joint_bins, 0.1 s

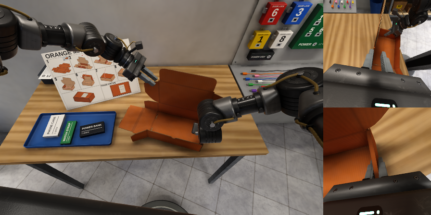R joints 79 12 -121 105 -71 -51 18, 511 -145 40, 54 -11 -84, -18 -98 1, 9. L joints 100 29 -127 80 -11 42 -114, 607 104 242, -8 -76 -64, -99 15 -6, 22. Torso joints 858. Base. Head 7 53. Camera 123 10 697, 60 7 -79, 12 -99 0

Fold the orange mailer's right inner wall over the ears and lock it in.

128 128 128 128 127 128 129 1 127 130 130 126 123 130 137 41 128 128 128 128 128 128
